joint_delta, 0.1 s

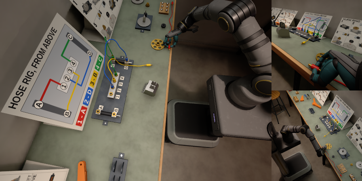R joints 43 62 -31 80 -100 -85 80, 380 -303 821, 6 54 -84, 99 9 12, 2, tips 15 27 90, 15 48 91, 5 37 54. Torso joints 532. Base. Camera 538 267 1476, 2 -38 -92, -100 -9 1

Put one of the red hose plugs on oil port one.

R488466491524491494509498t501504498i501495497m500501499
